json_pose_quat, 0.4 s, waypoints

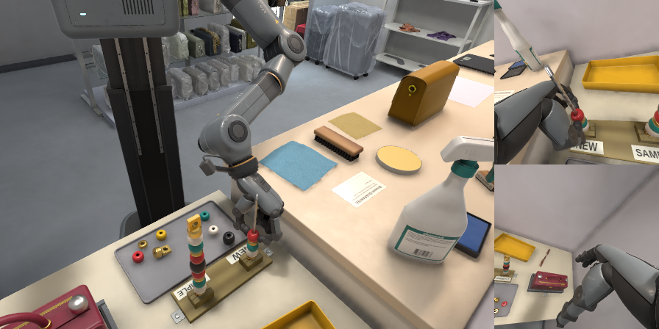R 550 -130 551, 0 0 -100, 100 0 0, 96, tips 17 -13 122, 29 106 123, 6 107 125, -18 107 121. L 582 234 93, 22 -22 -95, -60 -80 4, 10, tips 17 -27 108, 25 -62 109, 6 -45 63, -14 -42 56. Base. Camera 977 97 606, -76 22 -61, 24 97 4
{"right": {"position": [0.550, -0.130, 0.551], "rotation": [0.001, -0.707, -0.707, 0.000], "gripper": 0.096, "thumb": [0.017, -0.013, 0.122], "index": [0.029, 0.106, 0.123], "middle": [0.006, 0.107, 0.125], "ring": [-0.018, 0.107, 0.121]}, "left": {"position": [0.582, 0.234, 0.093], "rotation": [0.069, 0.939, -0.308, 0.140], "gripper": 0.010, "thumb": [0.017, -0.027, 0.108], "index": [0.025, -0.062, 0.109], "middle": [0.006, -0.045, 0.063], "ring": [-0.014, -0.042, 0.056]}, "base": [0.000, 0.000, 0.000]}

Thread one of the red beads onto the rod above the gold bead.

{"right": {"position": [0.549, -0.130, 0.551]}, "left": {"position": [0.582, 0.234, 0.091], "rotation": [0.069, 0.939, -0.307, 0.141], "gripper": 0.000, "thumb": [0.018, -0.033, 0.106], "index": [0.024, -0.055, 0.105], "ring": [-0.013, -0.042, 0.057]}}
